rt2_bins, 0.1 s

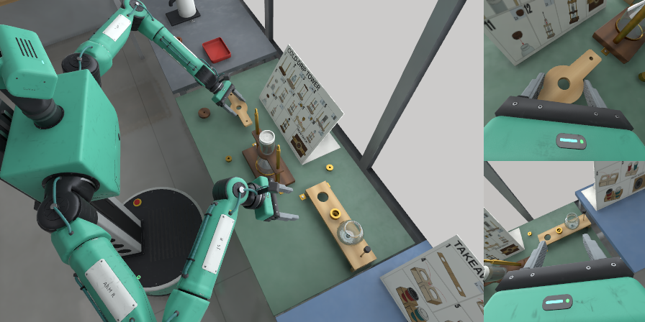R 644 -284 348, 76 -6 -64, -7 -100 1, 74. L 576 340 57, 59 -45 -67, -61 -79 0, 78. Base. Camera 514 -610 1215, 2 50 -87, 98 -18 -8

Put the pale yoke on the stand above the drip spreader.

0 128 128 128 128 128 128 84 126 125 130 128 128 128 94 128 128 128
